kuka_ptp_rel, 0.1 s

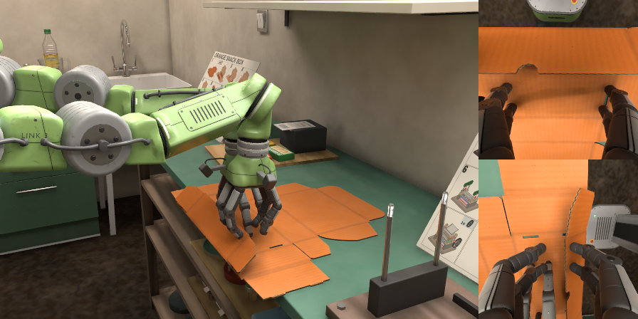R joints -13 7 60 32 49 -130 -120, 542 -84 46, -7 1 -100, -100 -1 7, 36, tips 18 -26 147, 18 26 146, -18 26 146, -18 -26 147. L joints -19 15 56 19 34 -108 -36, 577 31 12, 2 0 -100, -2 100 0, 126, tips 19 79 144, 18 -79 144, -18 -77 145, -18 76 144. Torso joints 755. Base. Camera 206 -845 470, 37 87 -32, 92 -39 -1

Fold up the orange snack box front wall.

R: PTP_REL {A1 -0.35, A2 -3.07, A3 2.15, A4 2.33, A5 -0.37, A6 -0.05, A7 0.30}
R: GRIP(29.8)
L: PTP_REL {A1 -0.01, A2 -0.15, A3 0.15, A4 0.06, A5 0.02, A6 -0.06, A7 0.04}
